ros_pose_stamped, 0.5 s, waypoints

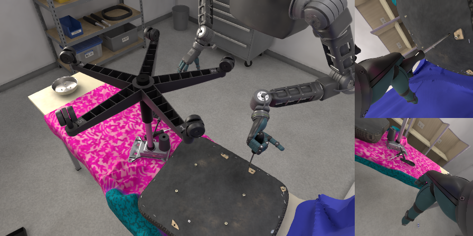R 162 -282 136, 0 0 -100, 100 0 0, 96, tips 15 -12 123, 21 106 124, 4 106 125, -13 107 122. L 341 398 247, 12 97 -21, -96 17 22, 19, tips -2 0 123, 20 -35 72, 6 -33 71, -8 -29 67. Base. Camera 940 666 1023, -41 -57 -71, -81 59 0
right_pose: {position: {x: 0.1617, y: -0.2817, z: 0.1364}, orientation: {x: 0.708, y: 0.706, z: 0.001, w: 0.002}}
right_gripper: {position: 0.0960}
right_thumb: {thumb_x: 0.0150, thumb_y: -0.0121, thumb_z: 0.1230}
right_index: {index_x: 0.0211, index_y: 0.1057, index_z: 0.1242}
right_middle: {middle_x: 0.0040, middle_y: 0.1064, middle_z: 0.1253}
right_ring: {ring_x: -0.0125, ring_y: 0.1067, ring_z: 0.1216}
left_pose: {position: {x: 0.3412, y: 0.3984, z: 0.2471}, orientation: {x: -0.446, y: 0.637, z: 0.467, w: 0.422}}
left_gripper: {position: 0.0191}
left_thumb: {thumb_x: -0.0020, thumb_y: 0.0000, thumb_z: 0.1231}
left_index: {index_x: 0.0195, index_y: -0.0348, index_z: 0.0718}
left_middle: {middle_x: 0.0058, middle_y: -0.0334, middle_z: 0.0705}
left_ring: {ring_x: -0.0081, ring_y: -0.0292, ring_z: 0.0666}
base: {forward: 0.0000, left: 0.0000, turn_left: 0.000}

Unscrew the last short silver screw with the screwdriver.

right_pose: {position: {x: 0.1618, y: -0.2816, z: 0.1363}, orientation: {x: 0.708, y: 0.706, z: 0.000, w: 0.002}}
right_thumb: {thumb_x: 0.0149, thumb_y: -0.0120, thumb_z: 0.1231}
right_index: {index_x: 0.0211, index_y: 0.1056, index_z: 0.1243}
right_middle: {middle_x: 0.0039, middle_y: 0.1063, middle_z: 0.1253}
right_ring: {ring_x: -0.0126, ring_y: 0.1067, ring_z: 0.1216}
left_pose: {position: {x: 0.3924, y: 0.3452, z: 0.2471}, orientation: {x: -0.202, y: 0.751, z: 0.297, w: 0.554}}
left_gripper: {position: 0.0198}
left_thumb: {thumb_x: -0.0012, thumb_y: 0.0000, thumb_z: 0.1230}
left_index: {index_x: 0.0195, index_y: -0.0353, index_z: 0.0698}
left_middle: {middle_x: 0.0059, middle_y: -0.0345, middle_z: 0.0674}
left_ring: {ring_x: -0.0079, ring_y: -0.0302, ring_z: 0.0630}
base: {forward: 0.0001, left: -0.0001, turn_left: 0.000}
